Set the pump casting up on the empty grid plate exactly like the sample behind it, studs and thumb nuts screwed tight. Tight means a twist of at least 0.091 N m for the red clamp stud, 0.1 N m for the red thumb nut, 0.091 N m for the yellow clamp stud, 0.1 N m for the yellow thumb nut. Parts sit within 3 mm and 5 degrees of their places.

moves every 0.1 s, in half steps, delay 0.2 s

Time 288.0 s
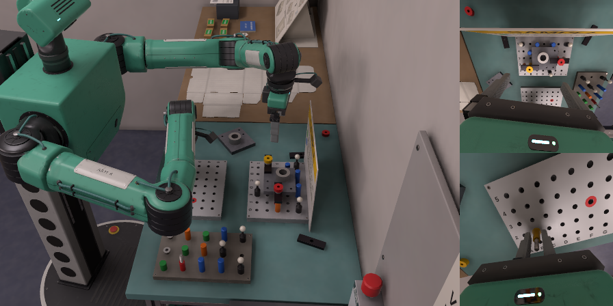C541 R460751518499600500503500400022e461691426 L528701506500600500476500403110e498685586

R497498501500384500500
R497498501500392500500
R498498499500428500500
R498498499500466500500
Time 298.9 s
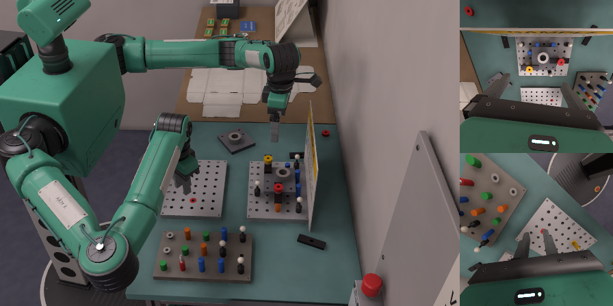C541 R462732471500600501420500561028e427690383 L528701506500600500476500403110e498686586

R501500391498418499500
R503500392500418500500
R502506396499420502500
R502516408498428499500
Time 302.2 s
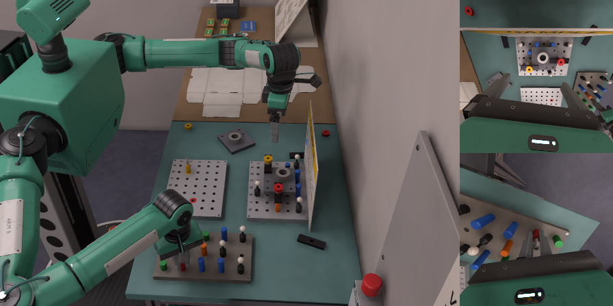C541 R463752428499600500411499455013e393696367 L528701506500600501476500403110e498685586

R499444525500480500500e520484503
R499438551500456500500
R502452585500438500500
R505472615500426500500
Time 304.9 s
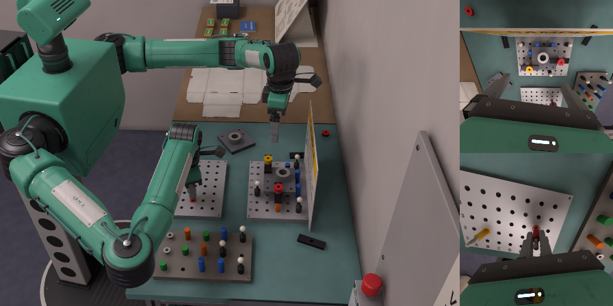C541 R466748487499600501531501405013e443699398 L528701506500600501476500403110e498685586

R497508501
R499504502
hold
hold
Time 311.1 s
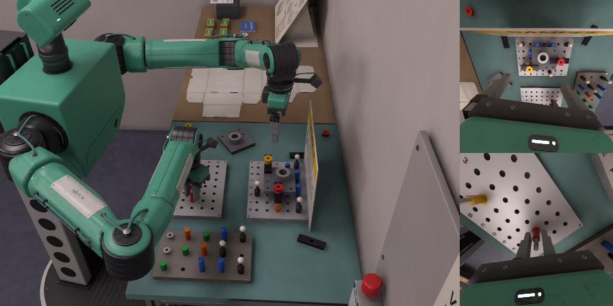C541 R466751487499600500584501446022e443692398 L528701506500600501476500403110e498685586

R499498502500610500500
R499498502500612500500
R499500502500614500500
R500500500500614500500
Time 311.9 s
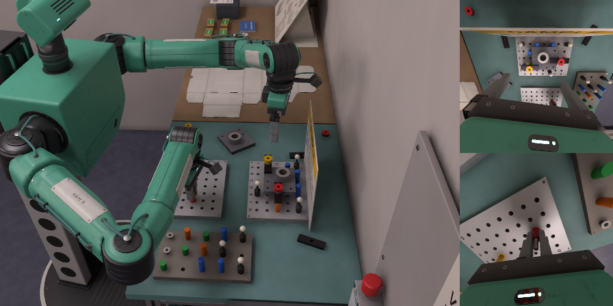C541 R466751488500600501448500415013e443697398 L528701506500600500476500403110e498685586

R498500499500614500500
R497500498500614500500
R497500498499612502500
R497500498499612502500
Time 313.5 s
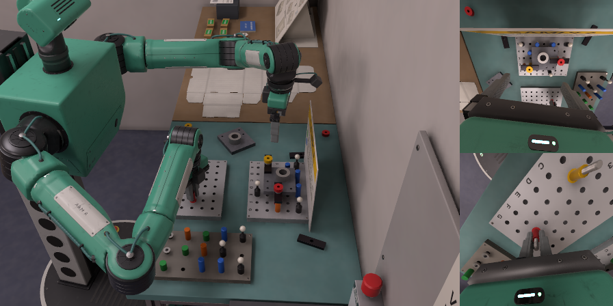C541 R466751487500600500577500563013e441710400 L528701506500600501476500403110e498685586

R495500501499564502500
R496500502499522502500
hold
hold
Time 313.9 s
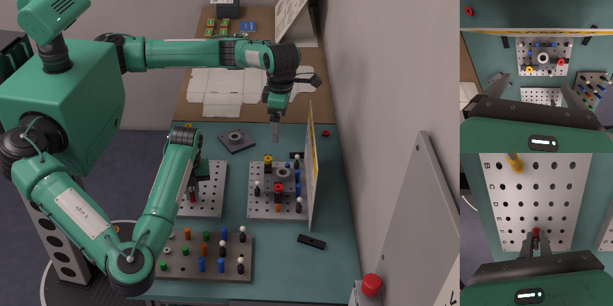C541 R466751487500600499600500507013e441712400 L528701506500600501476500403110e498685586

R496500502502450501510
R496500502502402501500
R497498501500388500500
R497498501500388500500e503476495
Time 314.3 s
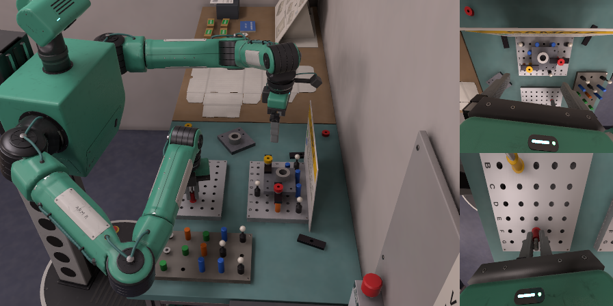C541 R466751487499600500595500532023e441711400 L528701506500600501476500403110e498685586

R497498501500388500500
R497498501500388500500
R497498501500388500500
R499498502500388500500
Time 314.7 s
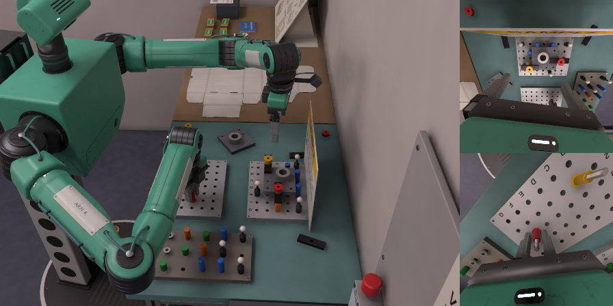C541 R466751487499600500537500593023e442706399 L528701506500600501476500403110e498685586

R499498502500386500500
R499498502500388500500
R498498499500388500500
R497500501502388501500e500482496
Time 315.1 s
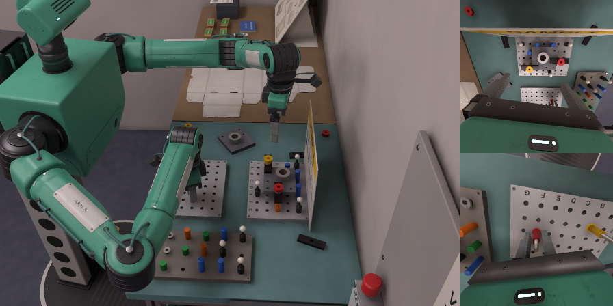C541 R466751488500600500453500588023e442703399 L528701506500600501476500403110e498685586

R497498501502388501500
R500498500500388500500
R499498502501388498500
R499498502500388500500
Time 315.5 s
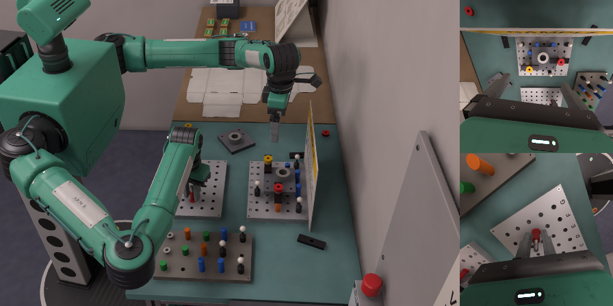C541 R466751487499600500402499521023e443700398 L528701506500600501476500403110e498685586

R497498501500388500500
R497498501502388501500
R497498501500388500500e500484496
R499500502500388500500
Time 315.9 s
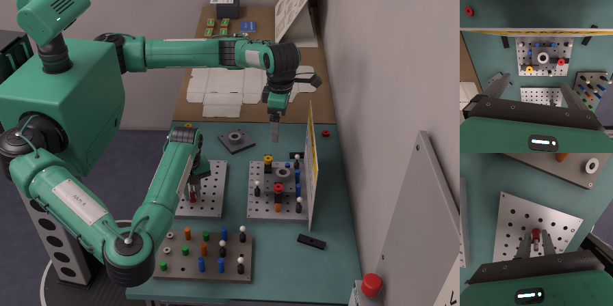C541 R466751487499600500420500439023e443698398 L528701506500600501476500403110e498685586

R499498502500388500500
R497498501500388500500
R497498501500388500500
R499498502500388500500
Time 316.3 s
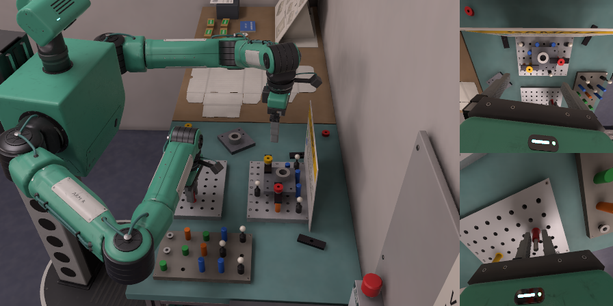C541 R466751487499600500494500400023e443695398 L528701506500600501476500403110e498685586

R499498502500388500500
R497498501500396500500e501486498
R497500501500434500500
R499498502500482500477
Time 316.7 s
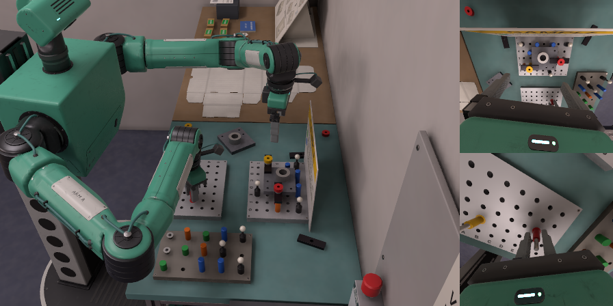C541 R466751488499600500572501431023e443692398 L528701506500600501476500403110e498685586

R499498502500542500500
R497498501500590500500
R497498501500610500500
R497498501500614500500
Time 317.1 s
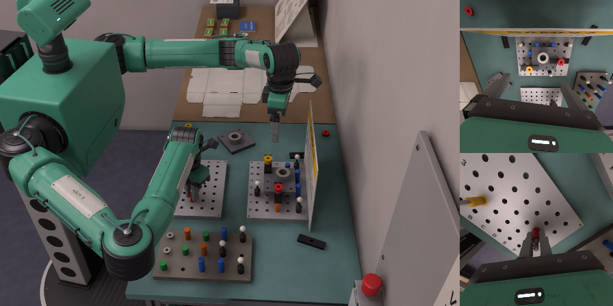C541 R466751487499600500568501427013e443693398 L528701506500600501476500403110e498685586

R497498501500614500500
R497498501500612500500
R498498499499612502500
R498498499499612502500e500504500
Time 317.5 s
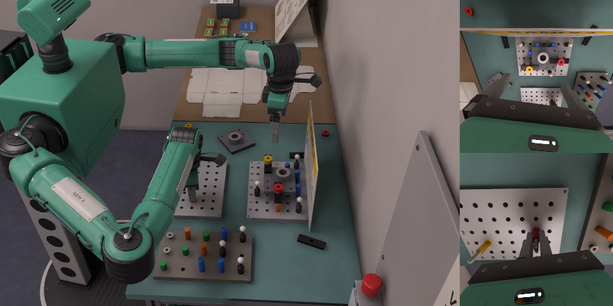C541 R466751488499600500488500401013e443696398 L528701506500600500476500403110e498685586

R498498499498614499500
R498498499498614499500
R498498499499612502500
R497498498499612502500
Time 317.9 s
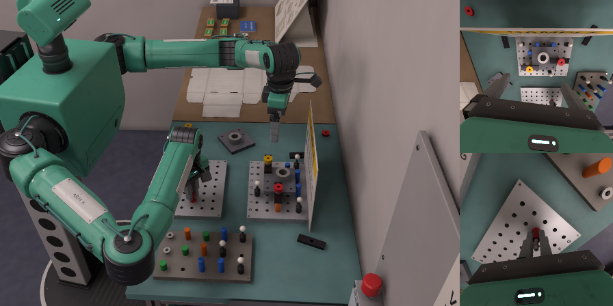C541 R466751488500600500416500445013e443698398 L528701506500600500476500403110e498685586

R497498498498612499500
R497498498497612501500
R497498498499612502500
R497498498500614500500
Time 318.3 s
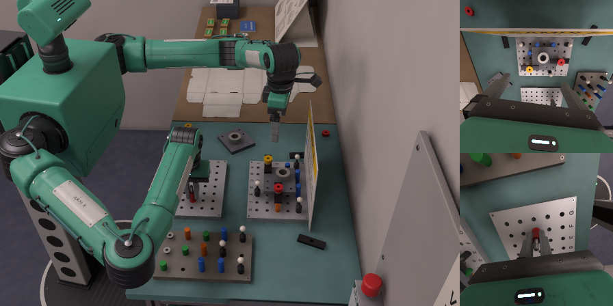C541 R466751488500600500404500528013e442701398 L528701506500600500476500403110e498685586

R497498498499614502500
R496498500499612502500
R496498500499612502500
R496498500499612502500
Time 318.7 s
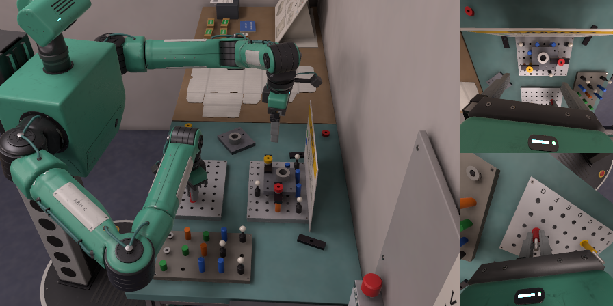C541 R466751488500600500460500592013e442705398 L528701506500600500476500403110e498685586

R496498500499612502500e497512501
R496498500499612502500
R496498500499612502500
R496498500499614502500
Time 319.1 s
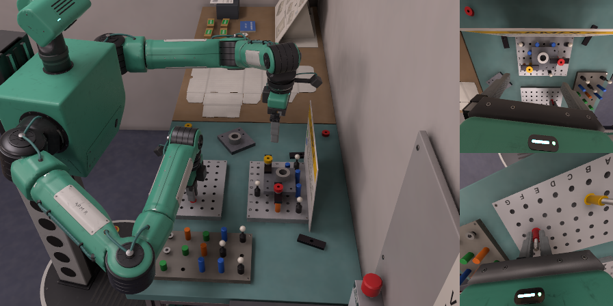C541 R466751488500600500544500590013e441708399 L528701506500600500476500403110e498685586

R496498500499614502500
R496498500500604500500
R496498500500564500500
hold
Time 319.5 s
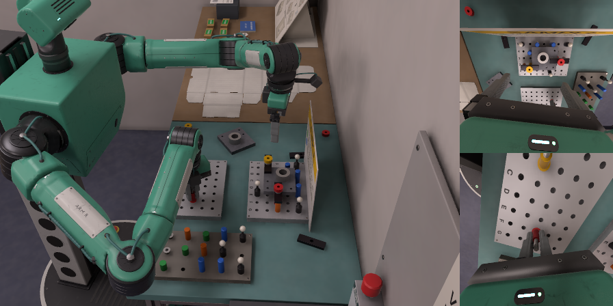C541 R466751487500600500597500525013e441712400 L528702506500600501476500403110e498685586

hold
R497498501
R497498501501492503510
R497498501502452501509
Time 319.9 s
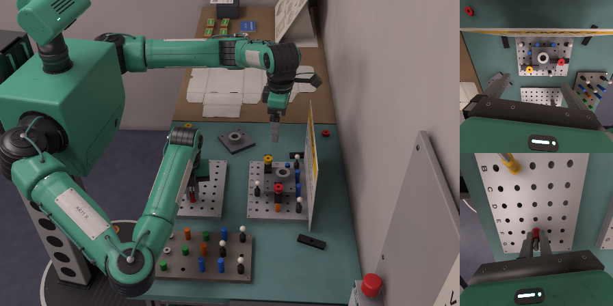C541 R466751487500600500600500507013e441713400 L528701506500600500476500403110e498685586

R497498501500408500500
R497498501500390500500e505476496
R499500502500388500500
R500498500500388500500
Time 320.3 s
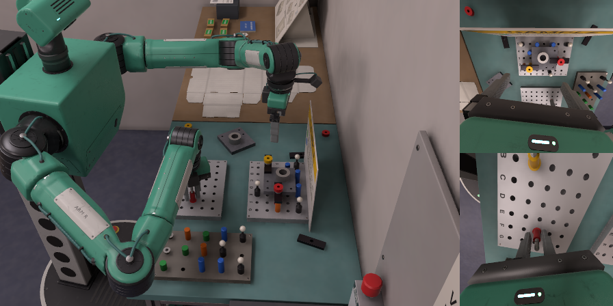C541 R465751487499600500586501552022e441710399 L528701506500600501476500403110e498685586

R497498501500388500500
R497498501501388498500
R499498502501388498500
R499498502500388500500e504478498
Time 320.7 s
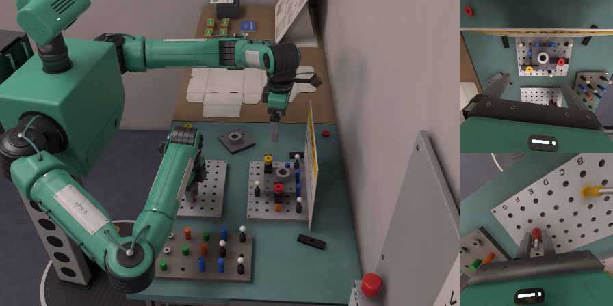C541 R466751487499600499516501599022e442706399 L528701506500600501476500403110e498685586

R497498501500388500500
R497498501502388501500
R497498501502388501500
R499498502500388500500
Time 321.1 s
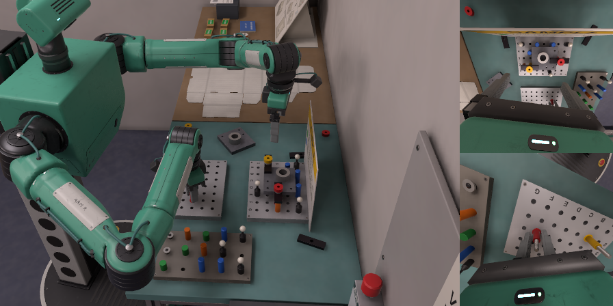C541 R466751487500600500435500576022e442702398 L528701506500600501476500403110e498685586

R499498502500388500500
R499498502500388500500
R497498501500388500500e503482499
R497500501500388500500
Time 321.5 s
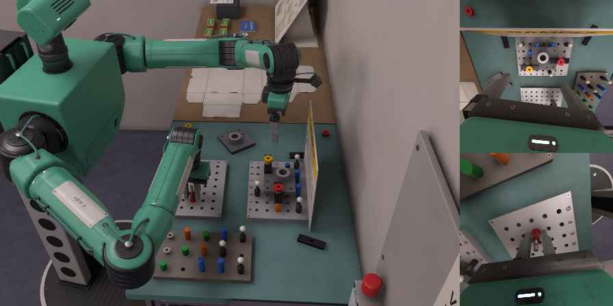C541 R466751487499600500400499500022e443699398 L528701506500600501476500403110e498685586

R499498502502388501500
R499498502502388501500
R498498499500388500500
R498498499500388500500
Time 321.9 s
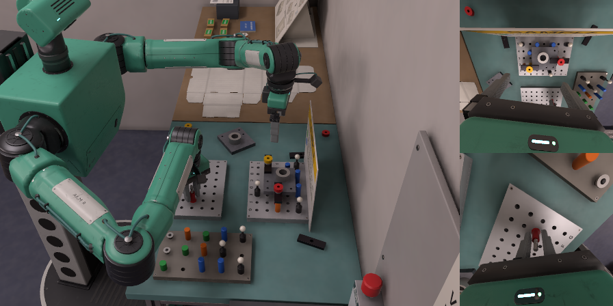C541 R466751488499600500435500424022e443696398 L528701506500600501476500403110e498685586

R497498501500388500500e501488498
R499498502500388500500
R499498502500388500500
R497500501500388500500
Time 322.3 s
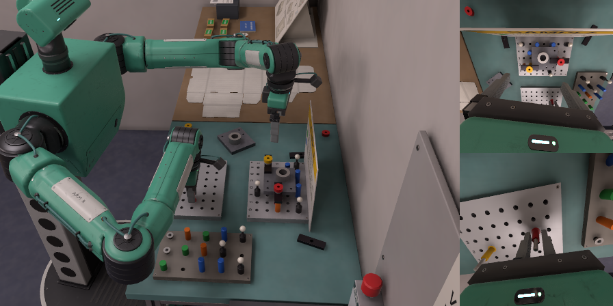C541 R466751487499600500516500401022e443694398 L528701506500600501476500403110e498685586

R497500501500396500500e501488498
R499498502500434500500
R499498502500482500478
R497498501500542500500
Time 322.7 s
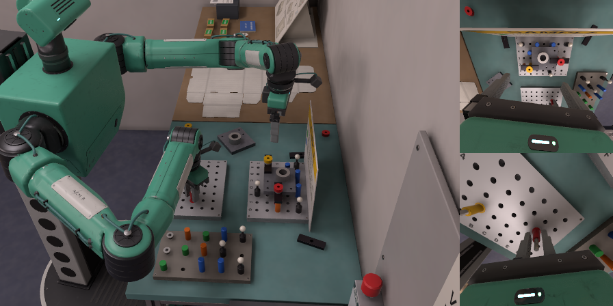C541 R466751487499600500581500442022e444692398 L528702506500600501476500403110e498685586

R497498501500592500500
R497498501500610500500
R497498501500612500500
R497498501500612500500
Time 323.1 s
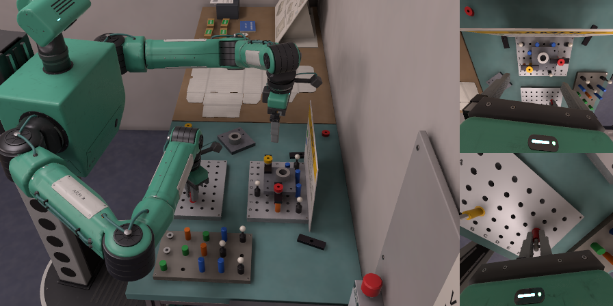C541 R466751487499600500551500414013e443693398 L528701506500600501476500403110e498685586

R498498499500612500500
R498498499500614500500
R498498499498614499500e501504503
R498498499497612501500
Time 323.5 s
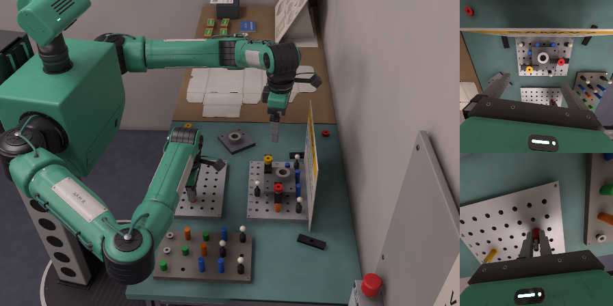C541 R466751488499600501467500405013e443697397 L528701506500600500476500403110e498685586

R498498499499612502500
R498498499500614500500
R498498499498614499500
R498498499497612501500
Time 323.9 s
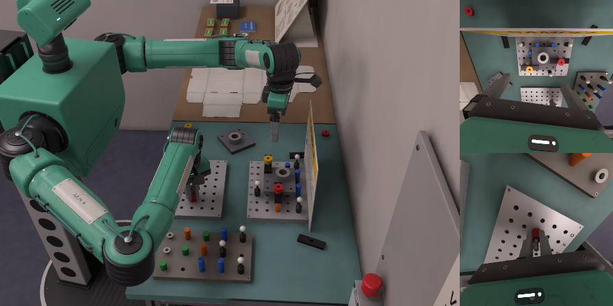C541 R466751488499600501407500464013e443699398 L528701506500600500476500403110e498685586

R498498499499612502500
R498498499500612500500
R498498499499612502500
R498498499499614502500
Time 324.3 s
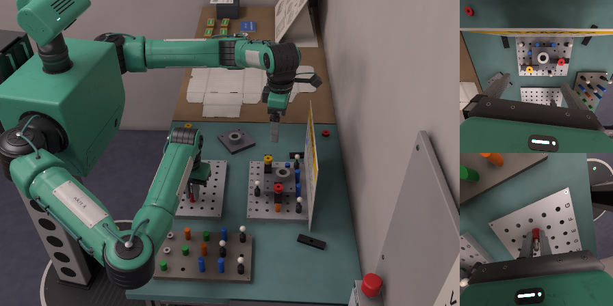C541 R466751488500600501413499548013e442702398 L528701506500600500476500403110e498685586

R498498499499614502500e499510502
R498498499499612502500
R498498499499612502500
R498498499499612502500
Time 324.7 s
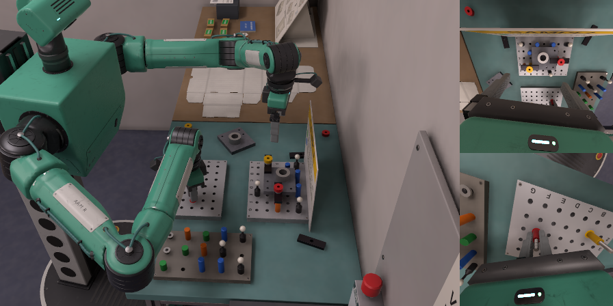C541 R466751488500600500481500598013e442705398 L528701506500600500476500403110e498685586

R498498499499612502500
R498498499499614502500
R498498499499614502500
R498498499500612500500
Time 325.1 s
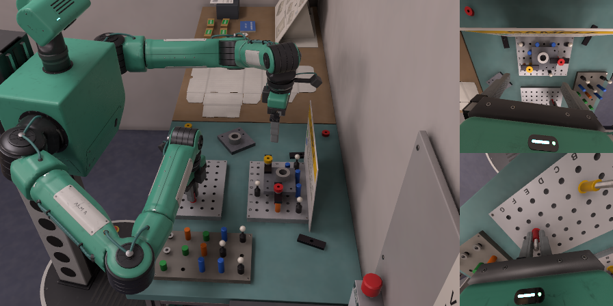C541 R466752488500600500562500578013e441709399 L528701506500600500476500403110e498685586

R498498499500604500500
R498498499499564502500e500504500
R500498500500522500500
hold
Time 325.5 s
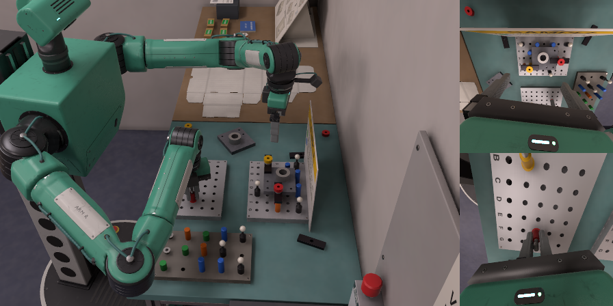C541 R466752487500600500599501510013e441712400 L528701506500600500476500403110e498685586

hold
R500498500500452500510
R500498500500402500509
R497498501500386500500
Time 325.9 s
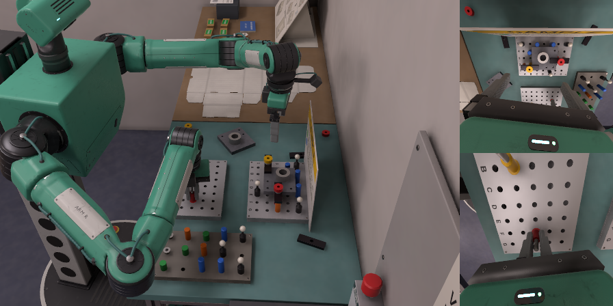C541 R466752487499600500599501511013e441712400 L528701506500600501476500403110e498685586

R497498501500388500500
R497498501500388500500
R497498501500388500500
R497498501500388500500
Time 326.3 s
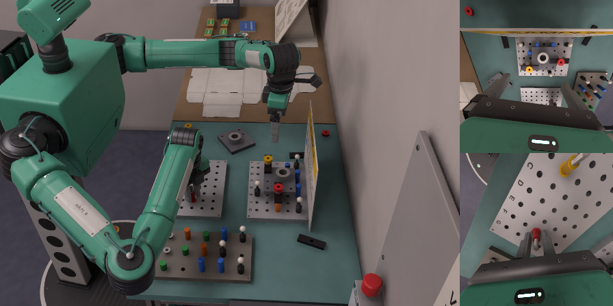C541 R466752487499600500557501582022e442708399 L528701506500600501476500403110e498685586

R499498502500388500500
R499498502502388501500e502480497
R497498501502388501500
R497498501500388500500
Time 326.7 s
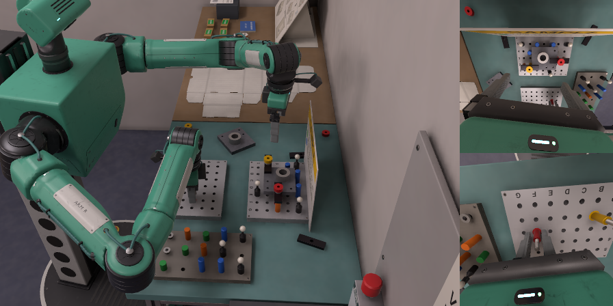C541 R466752487499600500474500597022e442704398 L528701506500600501476500403110e498685586

R496500502500388500500
R499500502500388500500
R499498502501386498500
R497498501502388501500e500482496
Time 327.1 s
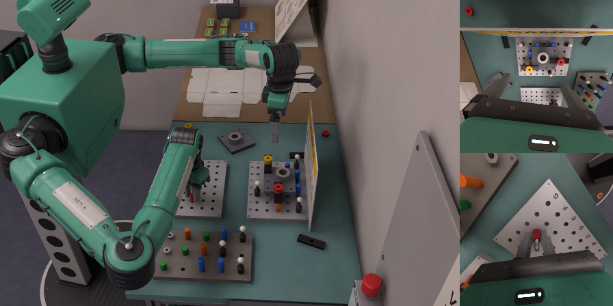C541 R466752487499600499410500543022e443701398 L528701506500600501476500403110e498685586

R497498501502388501500
R499498502500388500500
R497498501500388500500
R497498501500388500500
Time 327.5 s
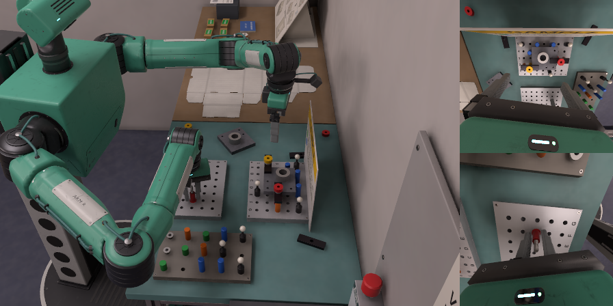C541 R466752487499600500409500459022e443698398 L528701506500600501476500403110e498685586

R497498501500388500500
R497498501500388500500e501486498
R499498502500388500500
R499498502500388500500
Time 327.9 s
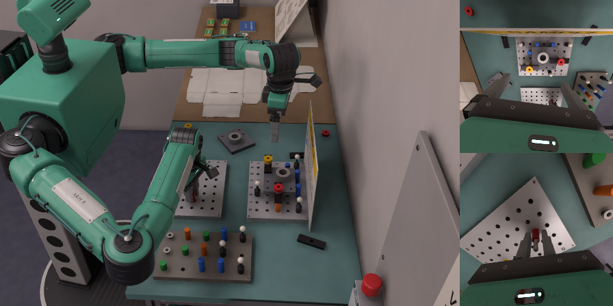C541 R466752487499600500473500404022e443695398 L528701506500600501476500403110e498685586

R497498501500388500500
R497498501500388500500
R499498502500394500500
R499498502500434500500
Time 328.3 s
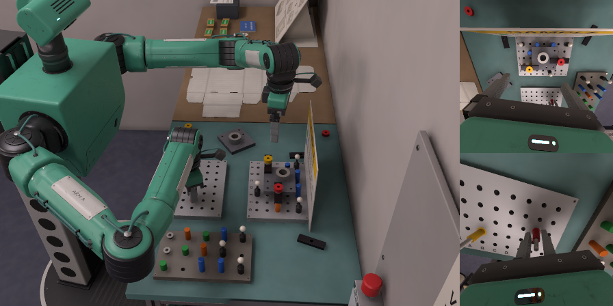C541 R466751487499600500556500417022e443693398 L528701506500600501476500403110e498685586

R497500501500484500478
R497500501500542500500e500498500
R497498501500590500500
R497498501500610500500
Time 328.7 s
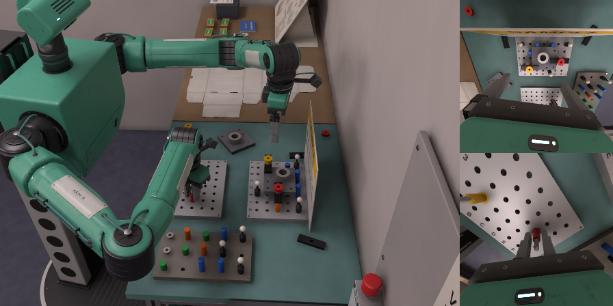C541 R466752487499600500580500440014e443692398 L528701506500600501476500403110e498685586

R497498501500612500500
R497498501500612500500
R497498501500614500500
R498498499500614500500
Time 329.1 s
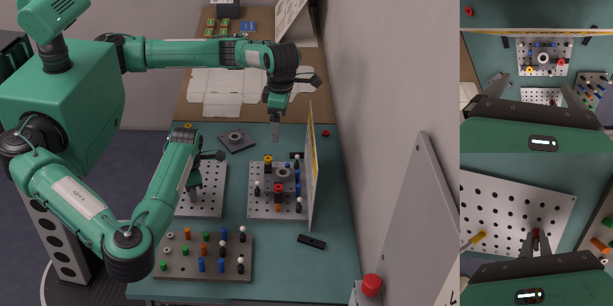C541 R466752488499600500510500401013e443695398 L528701506500600500476500403110e498685586

R498498499500612500500
R498498499499612502500e498510499
R498498499499612502500
R498498499500612500500
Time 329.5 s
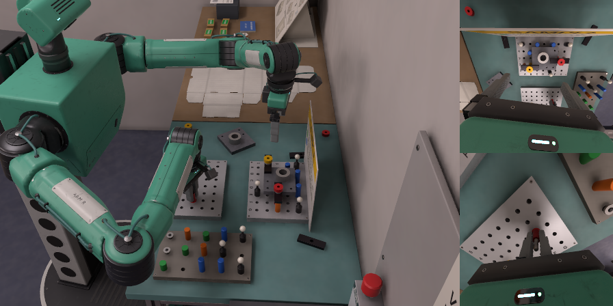C541 R466752488499600501430500428013e443697398 L528701506500600500476500403110e498685586

R498498499500614500500
R497498498499614502500
R497498498499612502500
R497498498499612502500e499510502
